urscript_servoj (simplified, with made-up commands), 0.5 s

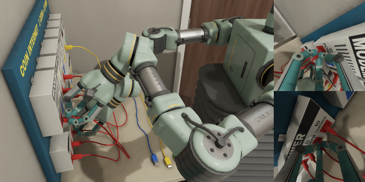R joints 88 -7 -98 70 65 -76 -82, 660 163 953, 72 18 -67, -64 -17 -75, 5, tips 0 -4 144, 12 7 145, -11 7 145. L joints 90 42 -69 106 90 -121 -69, 632 270 1113, 70 22 -68, 65 18 74, 4, tips 0 4 144, 13 -6 146, -10 -7 146. Torso joints 340. Base. Camera 450 703 1504, 1 -81 -58, -100 -2 0
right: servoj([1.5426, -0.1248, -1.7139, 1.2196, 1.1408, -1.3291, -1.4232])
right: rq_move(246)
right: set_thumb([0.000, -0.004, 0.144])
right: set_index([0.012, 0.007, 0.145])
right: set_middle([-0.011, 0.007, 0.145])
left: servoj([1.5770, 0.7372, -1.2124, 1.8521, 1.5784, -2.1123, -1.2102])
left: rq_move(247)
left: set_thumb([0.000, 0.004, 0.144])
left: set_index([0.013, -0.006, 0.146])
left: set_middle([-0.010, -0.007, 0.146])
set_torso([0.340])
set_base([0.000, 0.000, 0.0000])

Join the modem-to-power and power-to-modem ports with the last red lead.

right: servoj([1.5385, -0.1318, -1.7132, 1.1899, 1.1348, -1.3125, -1.4430])
right: rq_move(255)
right: set_thumb([0.000, -0.004, 0.143])
right: set_index([-0.008, 0.001, 0.134])
right: set_middle([0.009, 0.002, 0.134])
left: servoj([1.5673, 0.7332, -1.2058, 1.8297, 1.5558, -2.0962, -1.2353])
left: rq_move(255)
left: set_index([-0.009, -0.001, 0.134])
left: set_middle([0.011, 0.000, 0.133])
set_base([0.000, 0.000, -0.0002])
